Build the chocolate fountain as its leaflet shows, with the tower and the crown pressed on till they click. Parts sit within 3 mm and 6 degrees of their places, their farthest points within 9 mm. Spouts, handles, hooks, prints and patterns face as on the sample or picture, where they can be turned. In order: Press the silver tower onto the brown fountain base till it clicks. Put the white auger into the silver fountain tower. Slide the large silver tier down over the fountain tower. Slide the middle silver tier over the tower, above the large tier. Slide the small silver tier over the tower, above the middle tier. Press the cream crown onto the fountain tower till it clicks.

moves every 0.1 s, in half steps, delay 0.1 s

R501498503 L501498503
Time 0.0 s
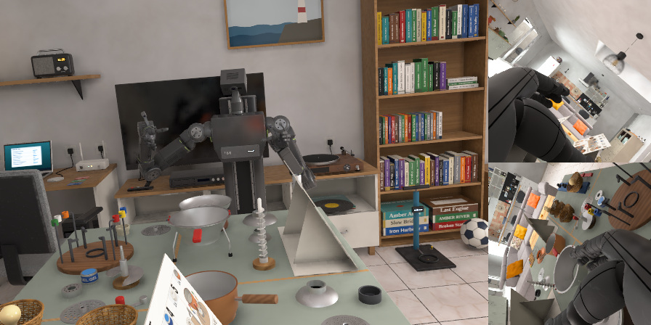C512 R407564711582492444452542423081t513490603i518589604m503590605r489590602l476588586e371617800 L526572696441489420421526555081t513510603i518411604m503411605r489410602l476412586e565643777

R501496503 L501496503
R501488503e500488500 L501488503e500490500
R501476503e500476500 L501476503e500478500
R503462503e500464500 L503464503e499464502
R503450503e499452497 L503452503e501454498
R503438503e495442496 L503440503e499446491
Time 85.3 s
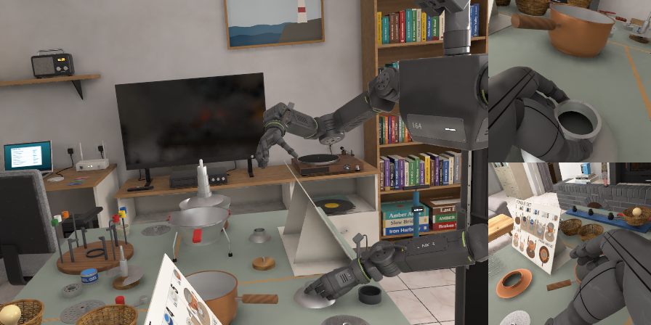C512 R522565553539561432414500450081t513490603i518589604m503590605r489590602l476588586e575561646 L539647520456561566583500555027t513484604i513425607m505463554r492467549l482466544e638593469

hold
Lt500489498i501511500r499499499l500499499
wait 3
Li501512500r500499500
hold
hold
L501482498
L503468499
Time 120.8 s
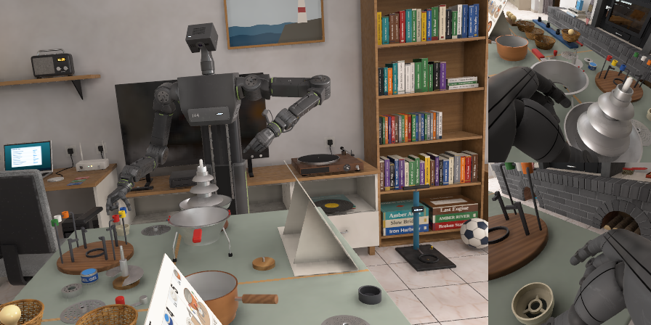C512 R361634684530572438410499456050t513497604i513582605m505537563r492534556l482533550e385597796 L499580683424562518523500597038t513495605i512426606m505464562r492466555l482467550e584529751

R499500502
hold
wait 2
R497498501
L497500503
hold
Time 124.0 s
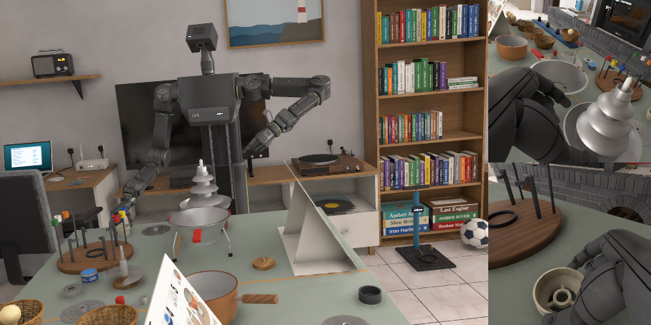C512 R366647673530572437410499456035t513506605i513569605m505537557r492534552l482533547e389599782 L498580684424562518523500597038t513495605i512426606m505464562r492466555l482467550e584529751

R499472502m500500498r500500498l500500498
R510448501500498500500m500500498r500500498
R529428501500494500500
R555412499501486498500m500500498r500501498l500501498
R577402497499480497500e486496517
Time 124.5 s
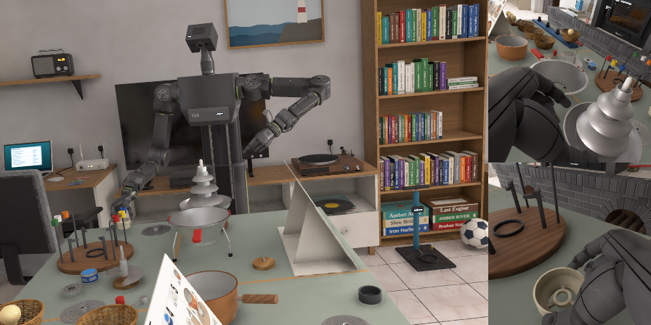C512 R370637673532572438411499454035t512506604i513569605m505537554r492534549l482533544e388599785 L498580684424562518523500597038t513495605i512426606m505464562r492466555l482467550e584529751

R592398496498476499500e484496510
R599396499498474499500
R604396498500472500500m500501499r499501499l500501499
R604396498500472500500
R604396496500472500500
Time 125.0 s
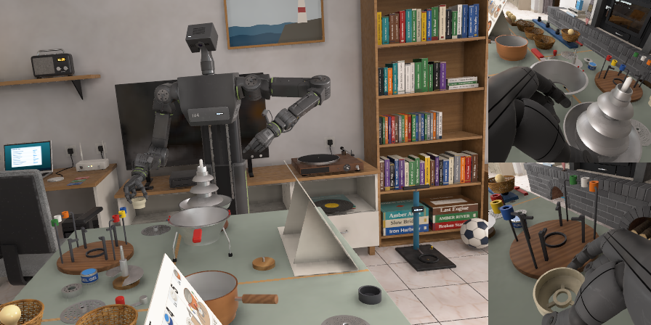C512 R390616672542572445420499439035t512506604i513569605m505538553r491535547l482535543e387598785 L498580684424562518523500597038t513495605i512426606m505464562r492466555l482467550e584529751

R604396496500472500500
R604394496500472500500
R602394497498472499500e505496441
R602394497499472497500e510494432
R602396497501472498500e496486421
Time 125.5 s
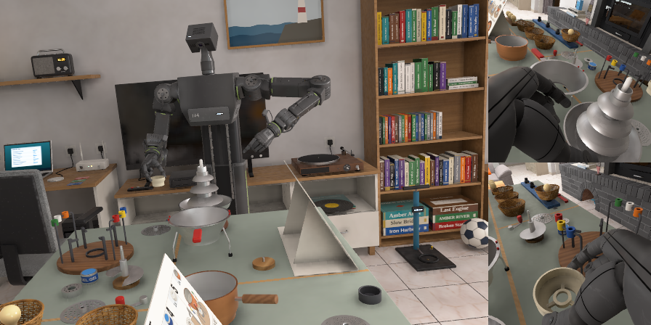C512 R412595671551572453433499426035t512506604i513569605m505538552r491535547l482535542e388598776 L498580683424562518523500597038t513495605i512426606m505464562r492466555l482467550e584529751

R602398497501472498500e491478411
R600398497500474500500e480466401
R598404496498474499500e422430382
R595420497500476500500e399406377
R591442498500476500500t502513500r500501500e407398384
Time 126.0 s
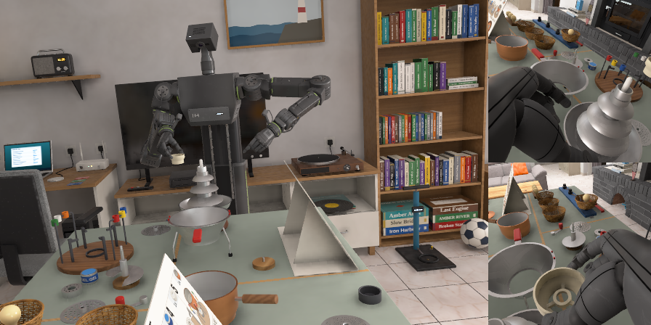C512 R433575670559572463448499415035t512506604i513569605m505538552r491535547l482535542e380589754 L499580683423562518523500597038t513495605i512426606m505464562r492466555l482467550e584529751

R587466499503478499500e447414405
R583486497501480498500e479438428
R570504499501484498500e502466456
R551520500500488500500
R530532499500492500500
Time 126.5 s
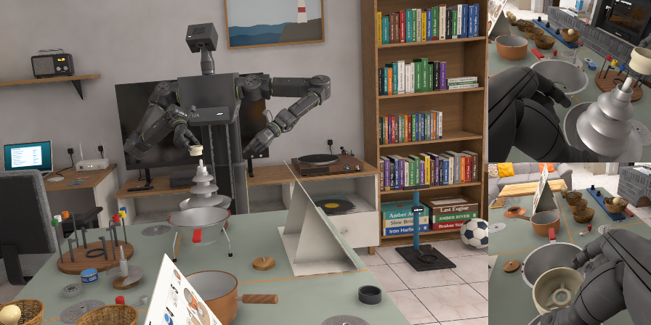C512 R450572670563572471459499409035t514506605i513569605m505538552r491536547l482535542e375577741 L498580683424562518523500597038t513495605i512426606m505464562r492466555l482467550e584529751

R513536500t500513499
hold
R499512502
hold
hold
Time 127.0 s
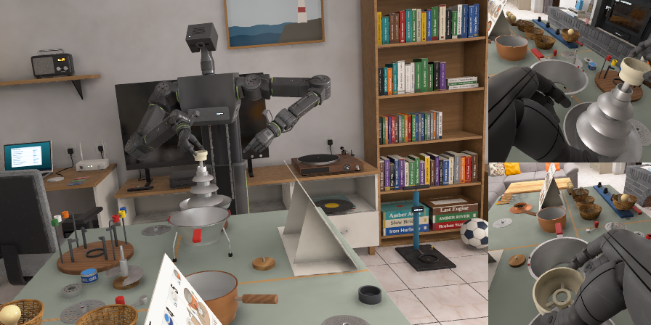C512 R451577670563572472461499408035t513506605i513569605m505538552r491536547l482535542e375579742 L498580684424562518523500597038t513495605i512426606m505464562r492466555l482467550e584529751

hold
R499502504
R499506504
R499516504
R499524504
R497528503
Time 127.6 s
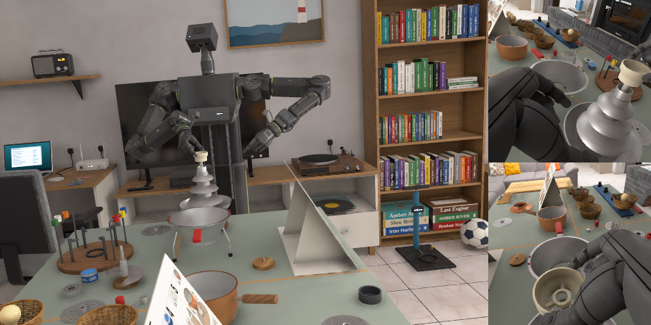C512 R452579670563572472461499408035t513506605i513569605m505538552r491536547l482535542e375579743 L498580684424562518523500597038t513495605i512426606m505464562r492466555l482467550e584529751

R497530503
R497530501
R499528502
R499518502
hold
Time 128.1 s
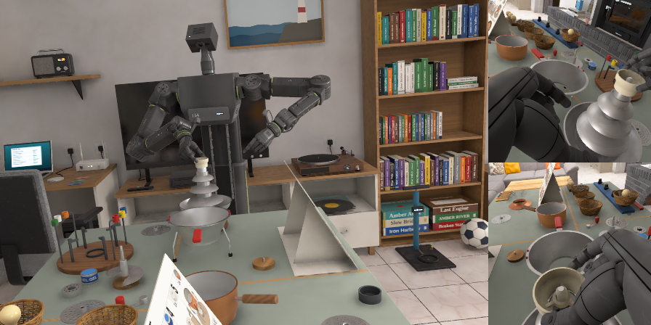C512 R452585670563572472461499408035t513506605i513569605m505538552r491536547l482535542e375581746 L498580684424562518523500597038t513495605i512426606m505464562r492466555l482467550e584529751

hold
Rt499513499
hold
hold
Rt501521498i502479497m500500501l500500501
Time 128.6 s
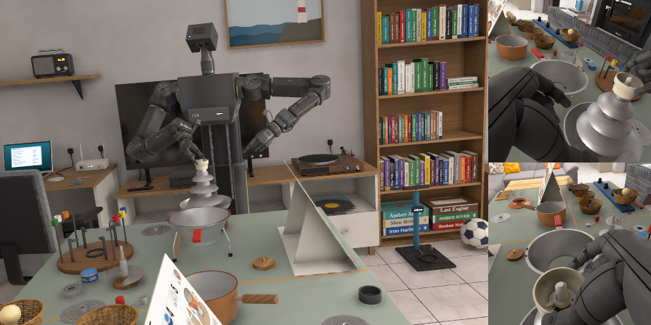C512 R452585670563572472461499408035t513506605i513569605m505538552r491536547l482535542e375582746 L498580683424562518523500597038t513495605i512426606m505464562r492466555l482467550e584529751

R497500501t502531494i503470493
Rt502532494i503470492
R497502503t502532493i503469492
hold
Rm500500499
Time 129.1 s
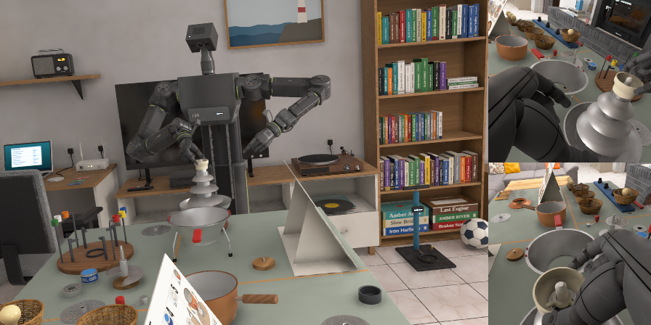C512 R452586670563572472461499408034t513507604i513569605m505538553r491536547l481535543e375582746 L498580684424562518523500597038t513495605i512426606m505464562r492466555l482467550e584529751

R499504502
R499506502
R499510502
R499514502
R499516502
R499520502
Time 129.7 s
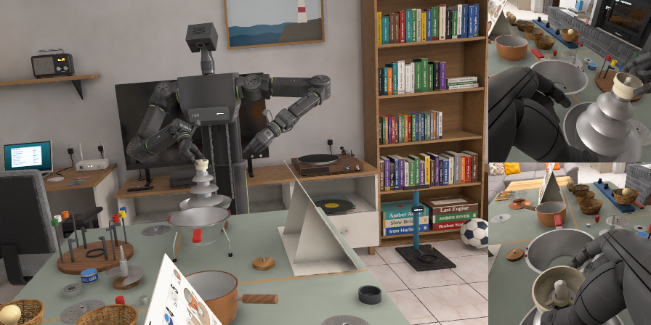C512 R451586670564572472461499408034t515507604i514569605m505538552r491536547l481535543e375582747 L498580684424562518523500597038t513495605i512426606m505464562r492466555l482467550e584529751

hold
hold
Rt497531494
Rt499531494
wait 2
R502512501t498524497i500475495r500500499l500500499
R502510501t497519498i499480497
R502508501t497515499i499484498
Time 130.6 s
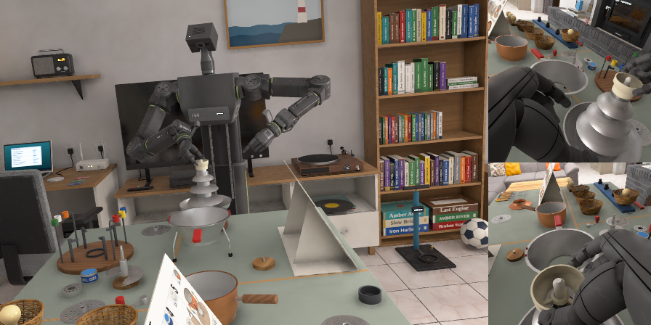C512 R451587670564572472461498408034t517507604i514569605m505538552r491536547l481535542e375582747 L498580684424562518523500597038t513495605i512426606m505464562r492466555l482467550e584529751

Rt497512500i500487499
R501504503t497511500i500489499
R501502503t497509500i500491499l501500501
Rt497508500i499492500m500500501r500500501
R501500503i499492500
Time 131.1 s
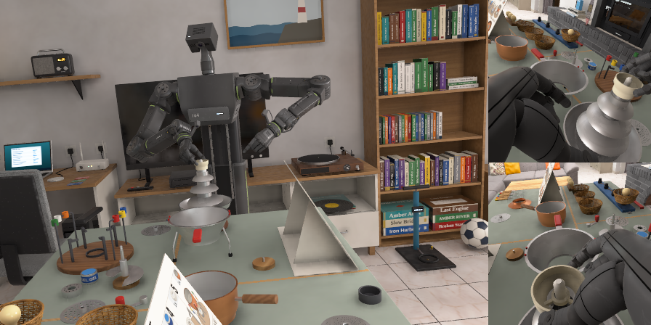C512 R451587670563572472461499408035t516506605i514570605m505538552r491536547l482535543e375582747 L498580684424562518523500597038t513495605i512426606m505464562r492466555l482467550e584529751

Rt498507500i500493500m500499502r500499502l501499501
Rm500499502l500499502
R499498502t499506500m500499502e496494494
R499496502m500500502r500500501
R499492502r500500501l501500501
R499492502t499506500i499493500
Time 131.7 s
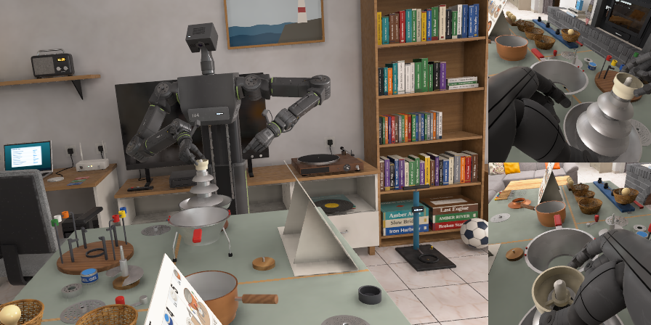C512 R451586670563572472461499408035t514506605i513570606m505537556r491535549l481534545e375581746 L498580684424562518523500597038t513495605i512426606m505464562r492466555l482467550e584529751

R499492502
Rm500500501r500500501
Rt501506500i501494499
hold
hold
hold
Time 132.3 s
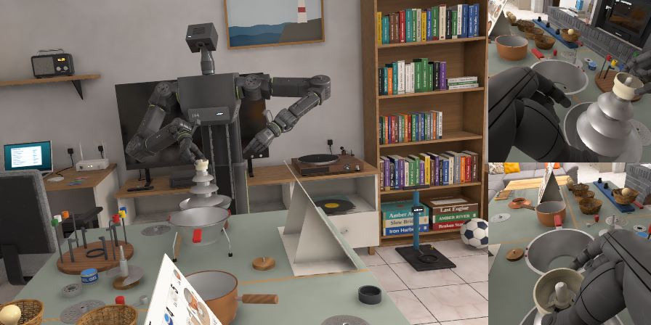C512 R452585670563572472461499408036t513505605i512570605m505537557r492535551l482534545e375581746 L498580683424562518523500597038t513495605i512426606m505464562r492466555l482467550e584529751

R499498504t501503500i500497500 L503498503t500507500i500493500
Rt501500500i500500501 L508498502t500512500i500488499
Rt500499500i500501500 L512498502t500514499i501487498
Rt500498500i500501500 L516500501
Rt500497500i500502500 L520500498
Rt500497500i500503500 L524500497
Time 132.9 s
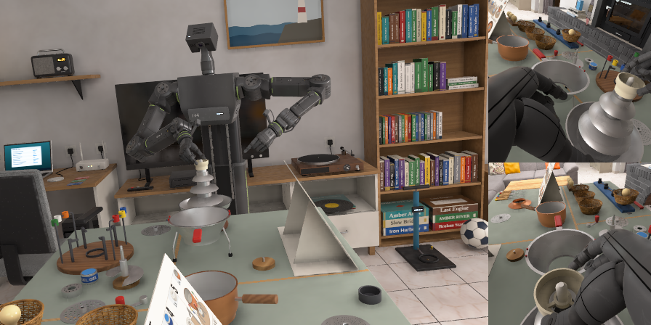C512 R452585670563572472461499408038t513504605i512572605m505537557r492535551l482534545e375581746 L501580683424562518523500597059t513509604i513412604m505464562r492466555l482467550e584528752

Rt500497500i500506500m500500502r500500502l500500501 L526498498
R495498503t500499500i501504500m500500504r500499503 L526498498
R484488510r500498503l500500501 L523498499
R470476515m500500503r500499503l500500501 L519498500
R451464522l500500501 L517498499
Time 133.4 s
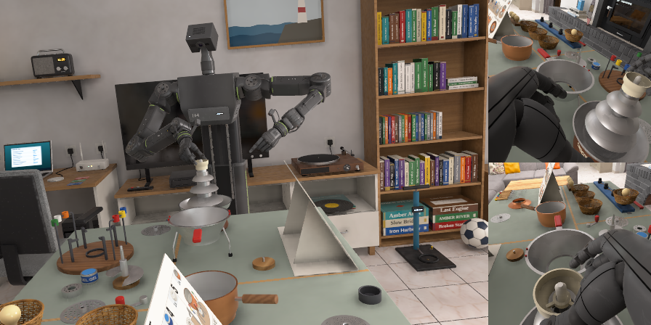C512 R451585670563572472461499408044t512501605i512577605m505537561r492534553l482534547e373581746 L506580682423562518523500597060t513510603i513411604m505464562r492466555l482467550e585526754

R437456526t500497500i500504500l500500501 L513498500
R423458530t500491499i500509499m500500501r500500501l500500501
R414466531t500489498i500511498l500500501e423468538
R399480532t500492499l500500501
R386494533
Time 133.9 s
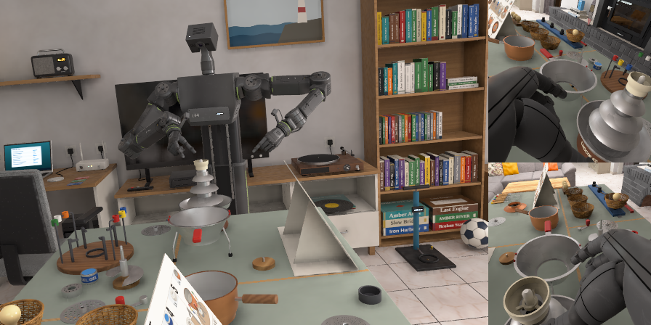C512 R437577675563572472461499408057t512492603i512587604m505537562r492534555l482534548e360576753 L508580682424562518523500597060t513510603i513411604m505464562r492466555l482467550e585525754

R381502531
R385506530l501499502
R403506525
R426504520
R456502513 L501500503
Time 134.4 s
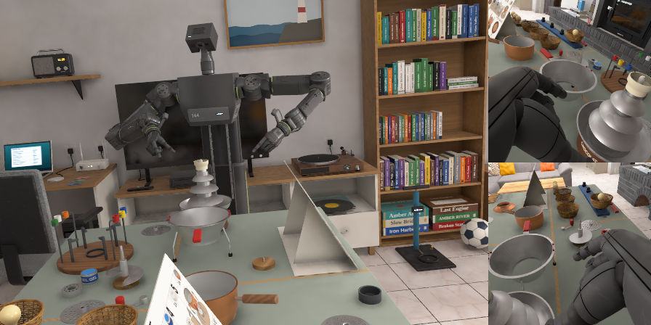C512 R415578681563572472461499408060t512490603i512589604m505537562r492534556l482533550e344566769 L508580682424562518523500597060t513510603i513411604m505464562r492466555l482467550e585525754

hold
hold
hold
hold
hold
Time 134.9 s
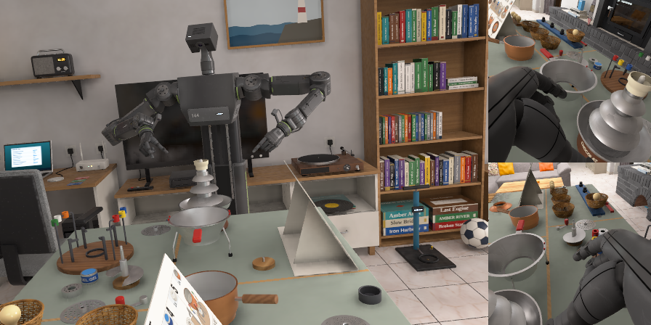C512 R411578682563572472461499408060t512490603i512589604m505537562r492534556l482533550e342564771 L508580682424562518523500597060t513510603i513411604m505464562r492466555l482467550e585525754

hold
hold
hold
hold
hold
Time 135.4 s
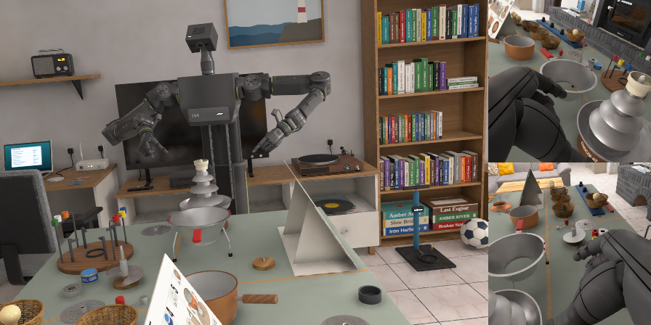C512 R411578682563572472461499408060t512490603i512589604m505537562r492534556l482533550e342564771 L508580682424562518523500597060t513510603i513411604m505464562r492466555l482467550e585525754

hold
hold
hold
hold
hold
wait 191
done
